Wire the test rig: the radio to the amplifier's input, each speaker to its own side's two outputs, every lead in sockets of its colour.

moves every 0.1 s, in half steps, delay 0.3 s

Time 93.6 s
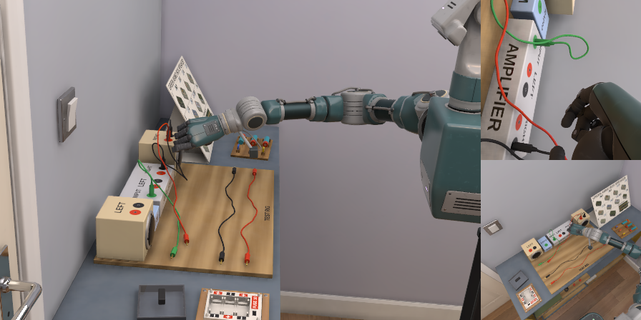C522 R464659653430561537442483421013t517527606i517567608m506543574r490540566l479539560e587631682

R544478436468514479500
R536482433468514481500
R530488427468514479500
R523494424468514479500
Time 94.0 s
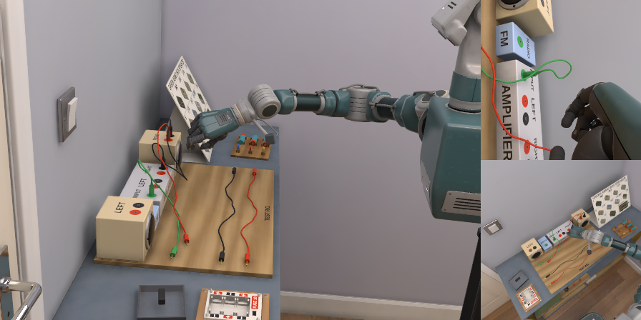C522 R475654642444579527431475431013t517527606i517567608m506543574r490540566l479539560e591629683

R519498422468514479500
R513504423468514481500
R509508421468512481500
R503514421468512479500
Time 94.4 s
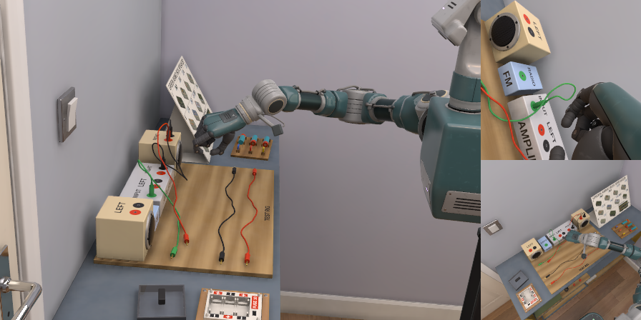C522 R481653626459590512421472445013t517527606i517567608m506543574r490540566l479539560e587631681

R499518424470514479500
R495524426470514479500
R493530426468514481500
R492538430468514481500
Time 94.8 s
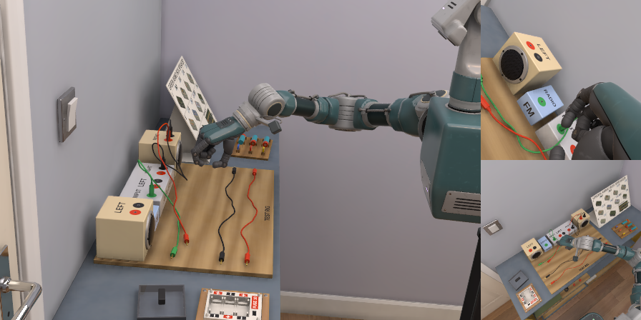C522 R483655610474596494413474459013t517527606i517567608m506543574r490540566l479539560e579635676

R490544437468514481500
R485552445468514481500
R484560455470512481500
R485562465472512482500e494532474
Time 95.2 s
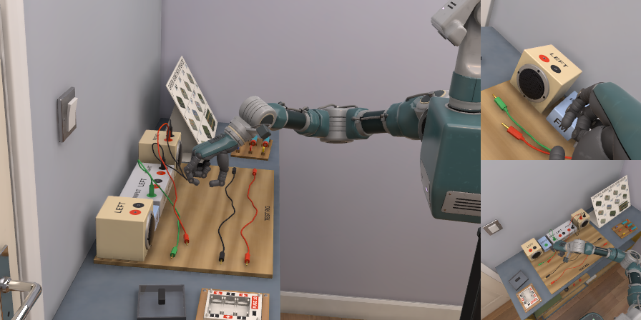C522 R482662595487596474406480473013t517527606i517567608m506543574r490540566l479539560e572642668

R486556475476510484500
R491540485483508487500
R493524493489504493500
R498510496494502499500
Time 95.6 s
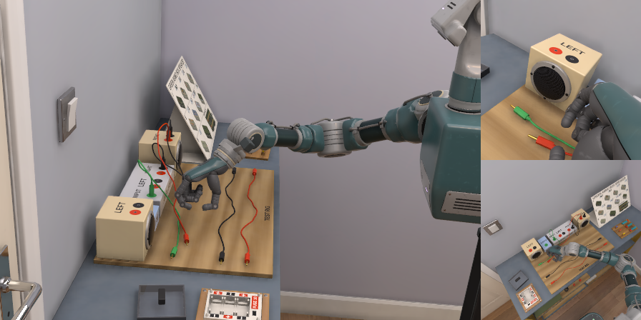C522 R479674586497589455402489485013t517527606i517567608m506543574r490540566l479539560e569649662

hold
R502500498
hold
hold
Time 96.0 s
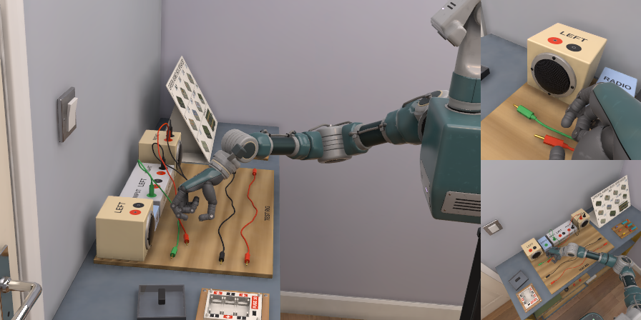C522 R477678584500586449401493488013t517527606i517567608m506543574r490540566l479539560e569652659

hold
hold
R502500500
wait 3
R495510494t500502500i500498500
R489522491502498500500t500502499i500497499m500500499l500500499
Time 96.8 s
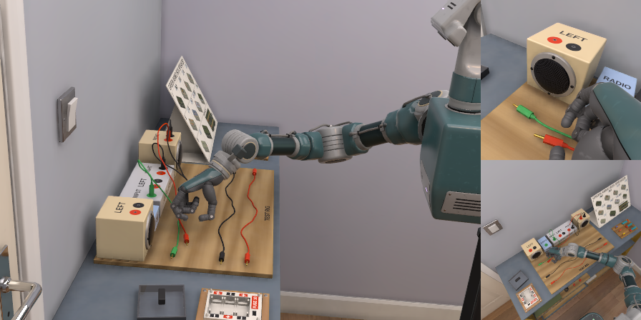C522 R477679584499586449401492488013t517527606i517567608m506543574r490540566l479539560e569653659

R485536487502496498500t500501500i500499500m501500500l500500499
R485542489500496500500l499500500
R491540493m500500501l500500501
R498532496500498500500
R502520496
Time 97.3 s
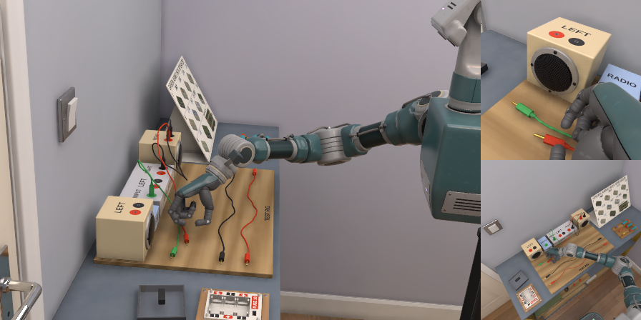C522 R475683583500586449401493487010t517529606i518565608m506543574r490540566l479539559e568654657

R502514498
R502506498
hold
hold
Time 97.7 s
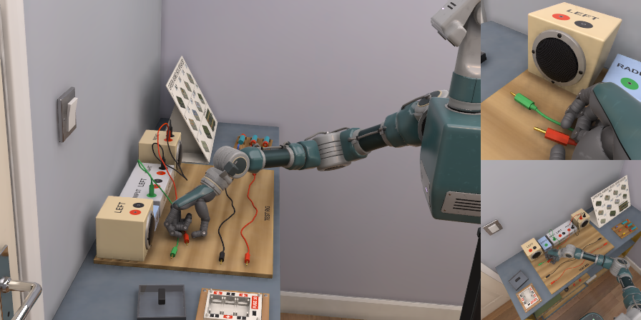C522 R474690583502586449401493485011t517529606i517565608m506543574r490540566l479539560e568656655

R508504499502500496500t500501500i500498499
R514502501501502492500t500504499i500496498m500500498r500500499l500500498
R518502502503502490500t500506498i501493497m500500497r500500497
R520502502503500490500t500504499i501493498m500500497l501500497
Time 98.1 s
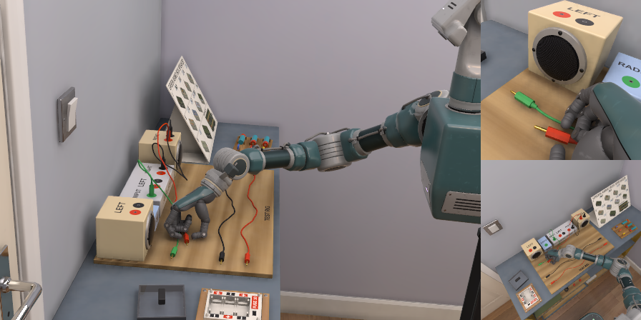C522 R474690583501586449401493485011t517529606i517565608m506543574r490540566l479539560e568656655

R512504501t501503499i501494498m500500497r500500497l501501497
R504504498t500500502i499503501m500500503r500500503l500500502
Rt500500502
R500502498t499501501i499504502
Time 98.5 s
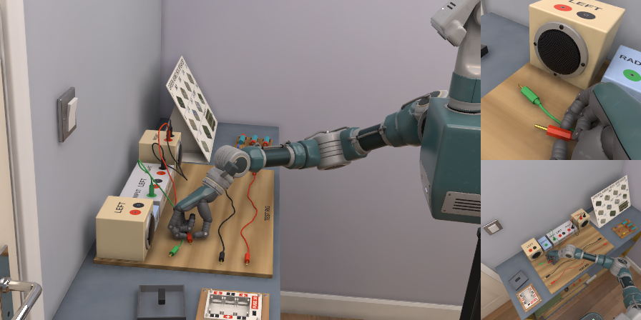C522 R477690583507587450401499486004t517534605i518562606m506543571r490540563l479539557e568655655

Rt500503500m500501501
Rt500503500
hold
Rt500499500
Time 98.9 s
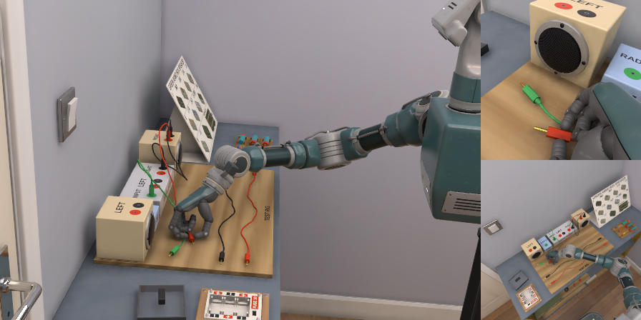C522 R477691583507587450401500486002t518535606i518562606m506543574r490540566l479539560e568655655

Rt500500499i500500501m500500499r500500499l500500499
R500498498t500504497i500496500m500500497r500500497l500500497
R500490500t501508495i501493498l501500497
R504476502504498504500t501509495i501492497m500500497r500500497
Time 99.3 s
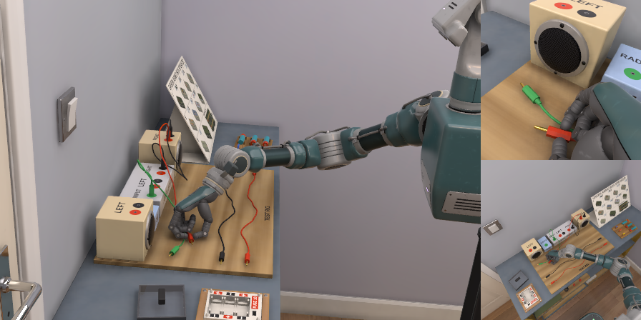C522 R477691583507587450401500486001t518536606i518562606m506544574r490540566l479539560e568655655

R507460507509494507500t501507497i501494498m500500497r500500497l501501497
R511446515515490511500t500503499i501497499m500500497
R514438525522488516500t500502499m500500497r500500497
R515440537526484520500i500498499m500500497r500500497l500500498
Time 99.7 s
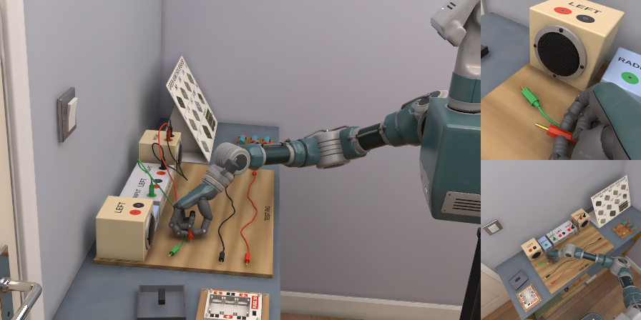C522 R477688584506588452401499485000t518538605i518560606m506544571r490540563l479539557e568655656

R516444545528482520500t500503499i500497499m500500497l500500498
R515450553530482519500m500500497r499501497l500500498
R513456559530482519500m500500497l500501498
R510464565530482521500m500501498e526462540
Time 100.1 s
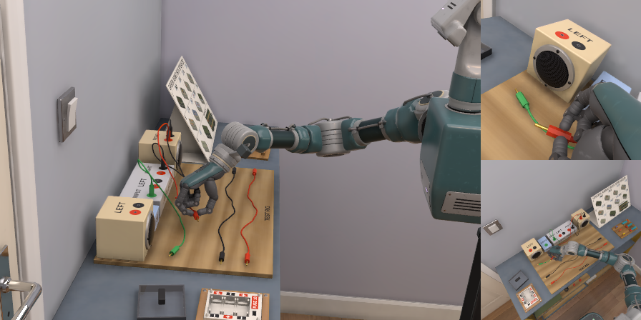C522 R479676590499594466404490474000t518538605i518560607m507544567r491540559l479540553e568649661

R508468566528482522500r500501499l500501499
R504472568528482522500m500501499r500502499
R502478568530482519500
R498480568530480519500
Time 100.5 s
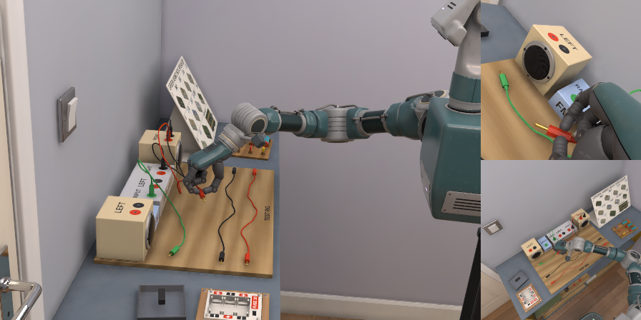C522 R481668604488598486410483460000t518538605i518560607m507544563r490541557l478541551e572641669

R494482569530480519500
R488486569528482522500
R482490568528482522500
R476494566530482521500
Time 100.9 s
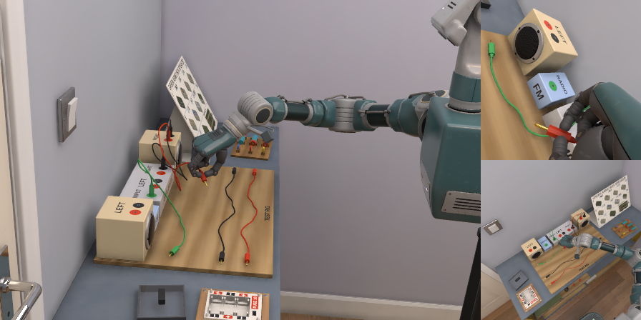C522 R480664619474596504419480444000t518538605i518560607m506545563r490543556l478541551e579636675

R467494563530482521500
R461498558530482521500
R452502550530482521500
R446506543530482521500t500504498i501496498
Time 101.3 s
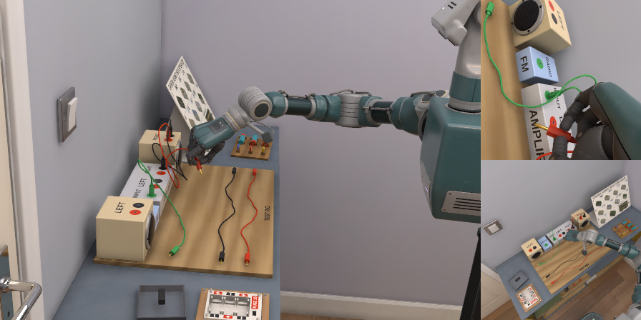C522 R475662634458589519430482431000t518538605i518560607m506545563r490543556l478541551e583633679

R441508537528482522500
R439512532528482522500
R438514526528482520500
R444516521526484518500
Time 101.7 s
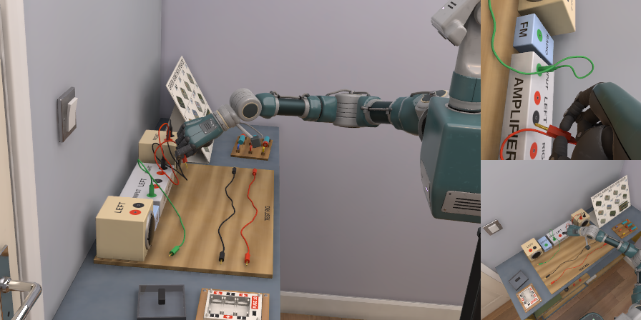C522 R463662646442576530442487420000t518538605i518560607m506545563r490543556l478541551e582633678

R453514516519488514500
R469512511513492509500
R482504506507496505500
R494500501
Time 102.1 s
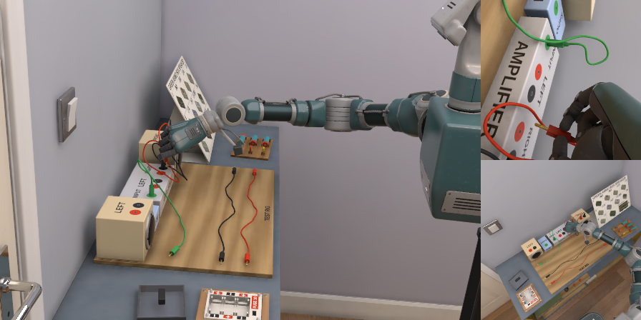C522 R450665652429562535453496412000t518538605i518560607m506545563r490543556l478541551e575635674

hold
hold
hold
hold
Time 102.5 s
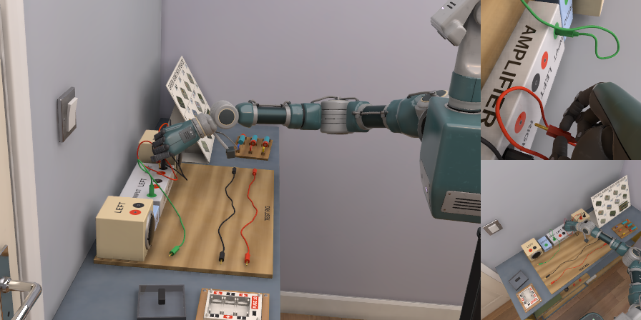C522 R446666653427558536455498411000t518538605i518560607m506545563r490543556l478541551e572636671

hold
R504498496
hold
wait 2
R506504499502500504500
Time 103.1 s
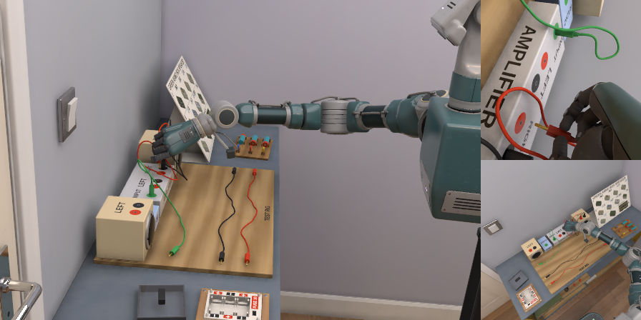C522 R447666653427558536455498411000t518538605i518560607m506545563r490543556l478541551e572636671

R510510499505500508500
R512512499505500508500
R510506497503500506500
R506506497
R504506498
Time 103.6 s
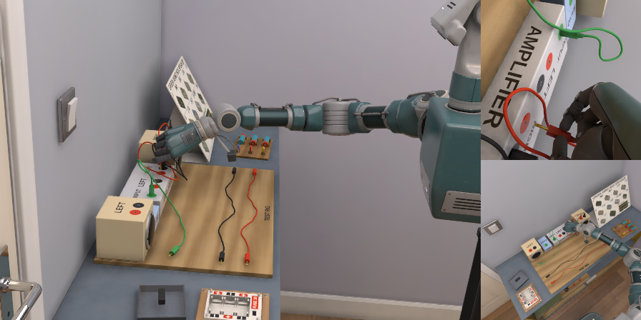C522 R448668653425555537455498411000t518538605i518560607m506545563r490543556l478541551e574637672

R500506498
R498504498
R498504498
R500504498
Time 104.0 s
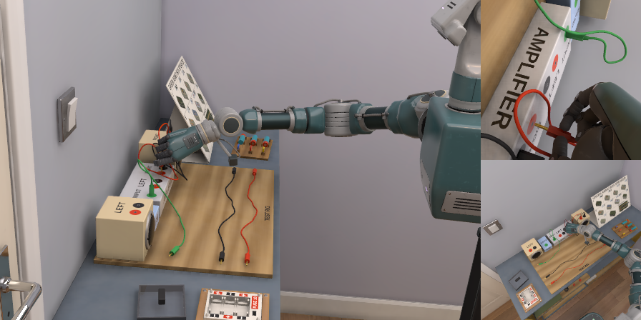C522 R448669654424553537455498411000t518538605i518560607m506545563r490543556l478541551e575638672

R504504496503500506500
R506504495505500512500e509502505
R509504493510500519500
R511502493512500523500
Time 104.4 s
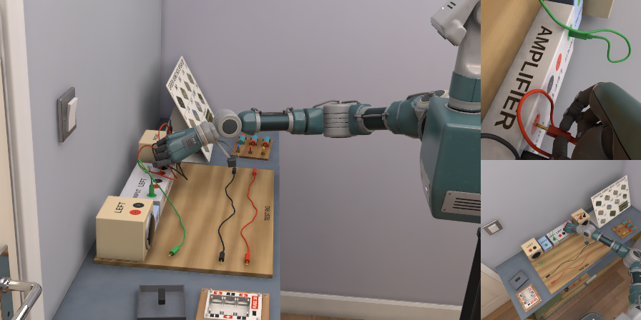C522 R447671654424553537455498411000t518538605i518560607m506545563r490543556l478541551e575639672

R509502493507498515500
Ri501495498
Ri500496499
hold
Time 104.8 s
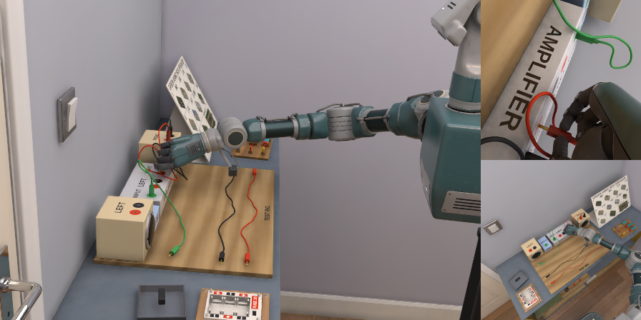C522 R449671653418540540455497411000t518538605i518560607m506545563r490543556l478541551e578641673

hold
Ri501496498
R504500496t501506497i501494497m500500501
R504504496t501508496i501492496
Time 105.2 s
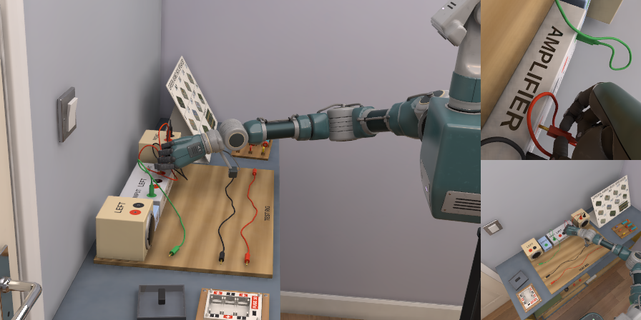C522 R449671653417540540456497410000t517538605i518560608m506545563r490543556l478541551e578641673

R504510496t501509496
R504514496t502511494i502490494
Rt502510495
R502502496t501504497i501494497m500499503r500499503l500500502
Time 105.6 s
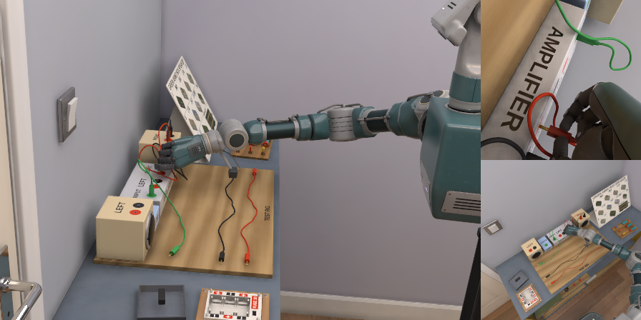C522 R449671653417540540456497410000t517538605i518560608m506545563r490543556l478541551e578641673

R502494496t500497500i500499499m500500506r500499504l500499503
R502492496t500494501i500502500m500498508r500498508l501498507
R502484496t500493501r500499504l501498506
R500472496i499503501m500499504
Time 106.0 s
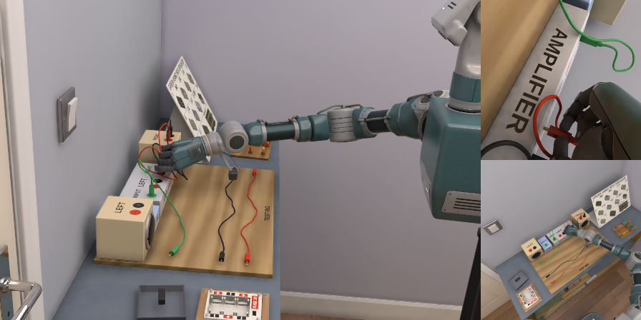C522 R449673653417540540456497410000t517538605i518560607m506544565r490542558l478541552e578642673

R500464496t500504500i500496500m500501503r500500503l500500502
R501470494t500504500
R502482496t500504500i501495500
Rt500502500i500495500
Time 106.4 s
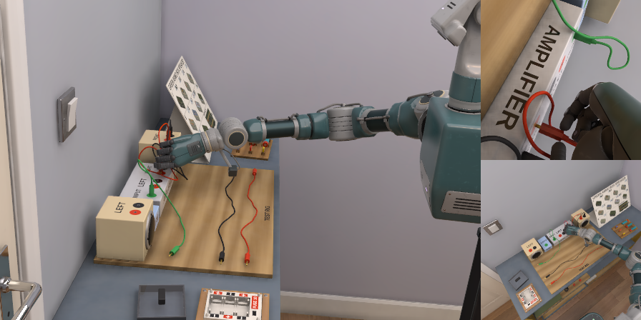C522 R448669653417540540456497410006t517531606i518562608m507543573r490541563l479539558e578641673

R502498498i500495500
R504502496t500502500i501495500
R504504496t500502500i501495499
R504508496t500503500i501495499
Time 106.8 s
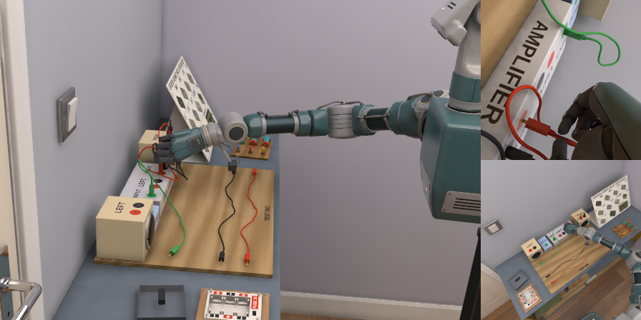C522 R448666653417540540456497410000t517536606i519556608m507544574r490541566l479539559e578640674

R504512496t500504500i500495499
R506516495t501505500i500500499
R506522497t501503498i500497498
R506528497t502505497i501494497m500500499r500500499l500500499
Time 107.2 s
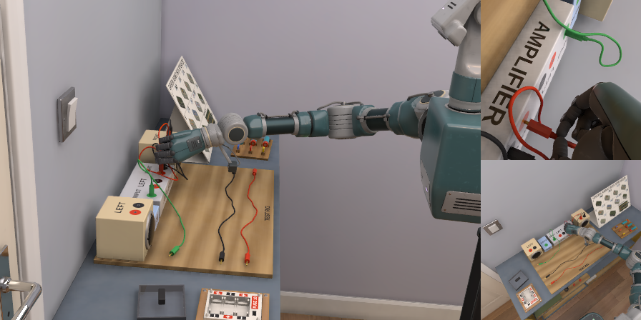C522 R448667653417539540456497410000t517538607i519552608m507544574r490541566l479539559e578640673

R506530497i501494497m500500498r500500498
R506534497t504506497i501493496m500500497l500500498
R506536499t505506497m500500497r500500498
R508538499t505507497i501492496r500500498l501500498
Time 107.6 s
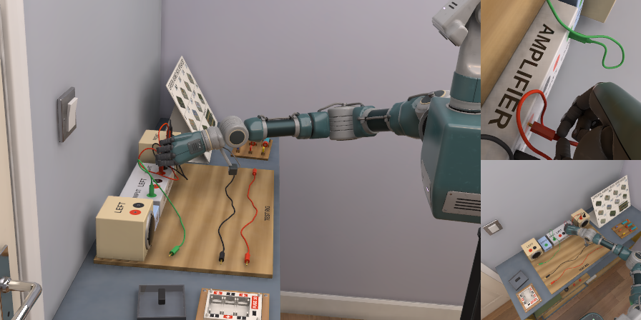C522 R448668653417539540456496410000t513538606i519552609m507544574r490541565l478539559e578641673

R508542499
Rt506508496i502491494m500500498r500501498
hold
Rt506509496i502490494l500501499
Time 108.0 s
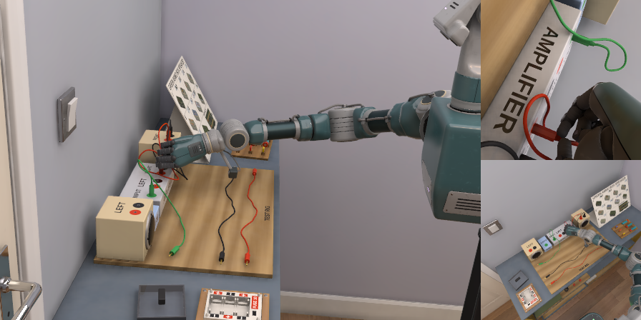C522 R449670652416538540456496410000t512539606i519552609m507544571r490540563l479539557e578642673

hold
R508544501t506510495i502488493m500500499r500500499l500501499
R508550501
R510554501t506511494i502487492l500500499
hold
R508544501t507512493i503486491m500500499r500500499
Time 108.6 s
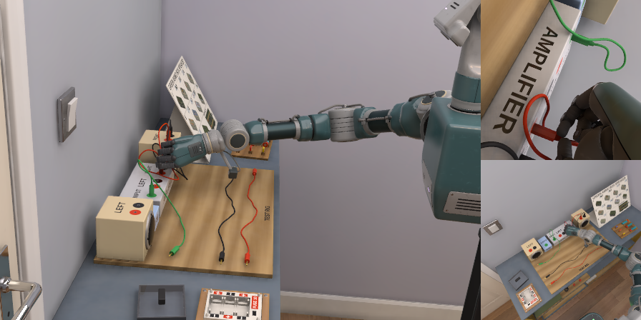C522 R449670652416537539456495410000t512539606i519552609m507544568r490541561l479540555e578642673

R502522502
R500502502i503487491
R498492502t506505497i501496495m500500502r500500502l501500501
R500486502502502500500t505494501i499508499m499501503r500498503l500500502
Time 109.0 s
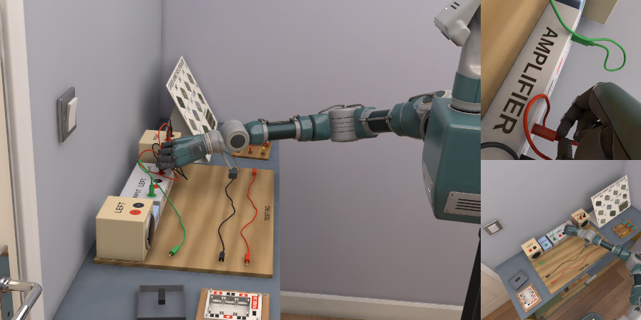C522 R449670652416538539456495410000t512539606i519552609m507544568r490541560l478540554e578642673

R504484500t504489502i498514500m499502504r500498504
R508486495t503486503i498515501m500500502l500500502
R509490491t501491501i499508500m500500502r500500502
R517490486498500500500t501497499i500502500l500500502
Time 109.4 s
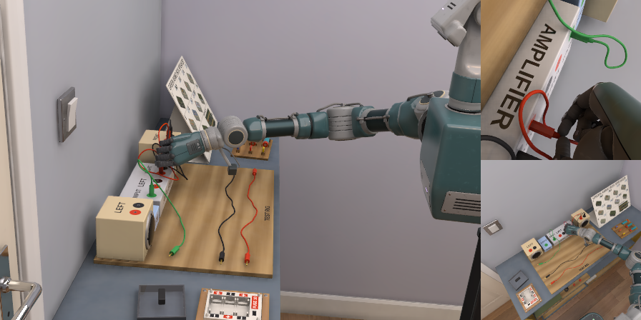C522 R448668653418540540455497411002t517535606i518559607m506545570r490540563l478540556e578641673

R528486481494504497500m500499503r500501501
R540480476488510495500t500501499r500501501
R549472469479514492500l501499501
R557470465473518490500r500500501
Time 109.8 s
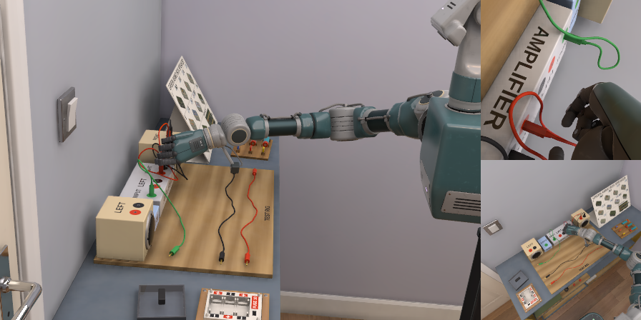C522 R450666652418540540455496411015t518526607i517567608m506545572r490540565l478540558e580641674

R559468461469520489500
R557470459469522489500
R552470455467522489500
R548472450467522487500
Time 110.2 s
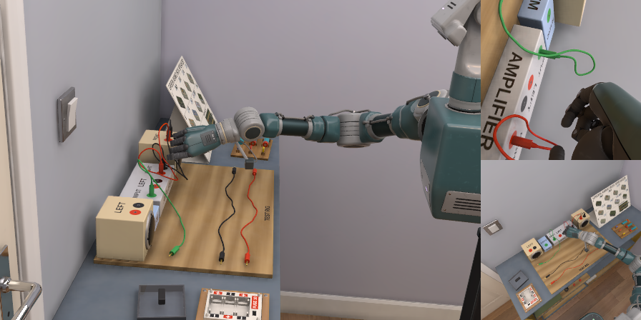C522 R461662646425552541446486417013t518527606i518567608m506544574r491540566l479539559e585646675

R545474444467522487500
R539478440467522487500
R534484435467522487500
R528486431467522487500
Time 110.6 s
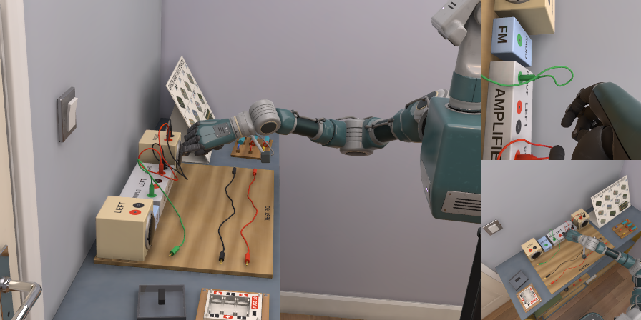C522 R472656637436567537432474431013t518527606i518567608m506544574r491540566l479539559e588651673

R522488430467522489500
R518492428467522489500
R514496427469522487500
R508500427469522487500
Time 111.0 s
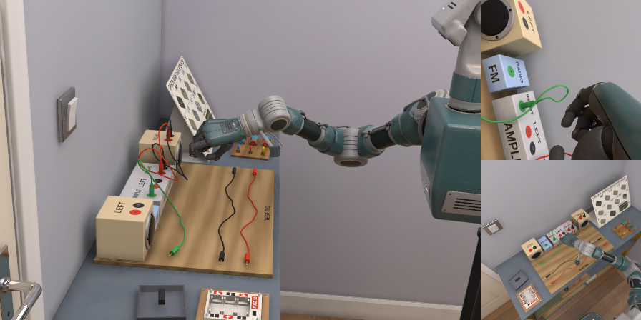C522 R479654623448581528420466450013t518527606i518567608m506544574r491540566l479539559e584657667

R503502425467522489500
R502508428467522489500
R500510428467522487500
R496514428469520487500
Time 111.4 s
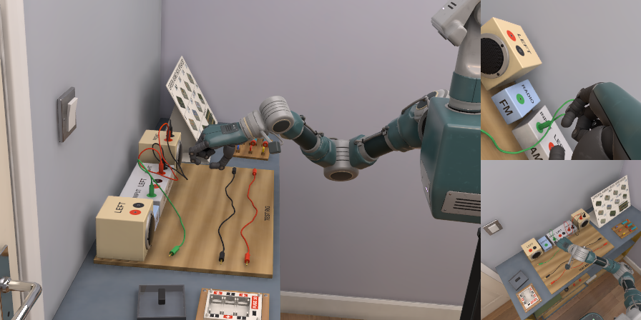C522 R481654608460590515411465471013t518527606i518567608m506544574r491540566l479539559e575662656

R494518428467520489500
R492524430467522489500
R492528434467522487500
R488532437469520489500e490510455
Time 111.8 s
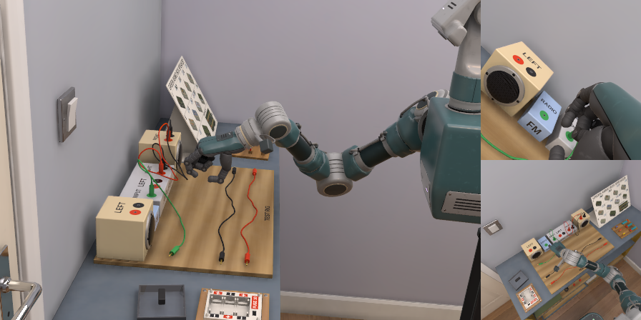C522 R481657593469595499405469493013t518527606i518567608m506544574r491540566l479539559e569667642

R487538441469520489500e490500479
R485544447467522489500e491494495
R484550453467522489500e496494500
R484556461469520489500e498496504
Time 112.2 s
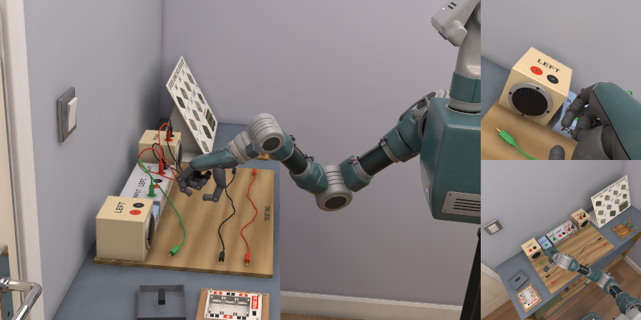C522 R479663579477595480403479514013t518527606i518567608m506544574r491540566l479539559e566671629

R486556473471518489500e503500506
R488548483475516490500e505502506
R493532489483510493500e503500506
R497520492490506497500e501498506
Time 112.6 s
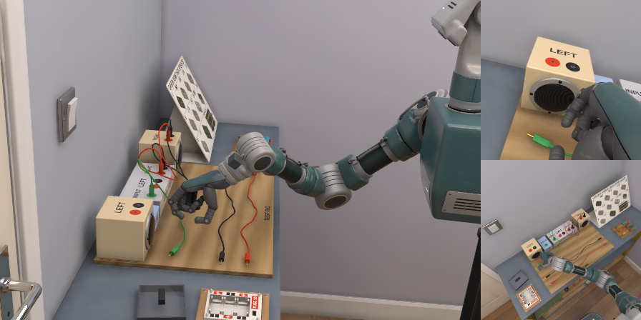C522 R475673570481591462405493532013t518527606i518567608m506544574r491540566l479539559e565670628

hold
hold
hold
R494508499
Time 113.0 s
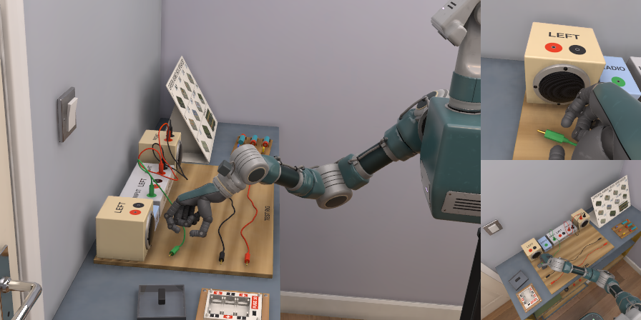C522 R474680567482587454408501539013t518527606i518567608m506544574r491540566l479539559e565670629

R484520499500498502500
R478532498
R478540500500498500500
R486538499502498500500
R494532499
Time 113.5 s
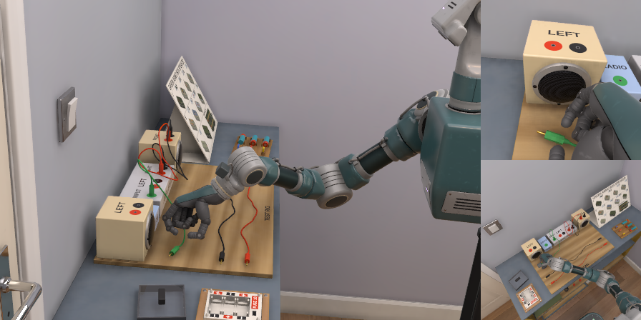C522 R471682568481586453408501538013t518527606i518567608m506544574r491540566l479539559e565671629

R500520498
R502512498
R502506498
hold
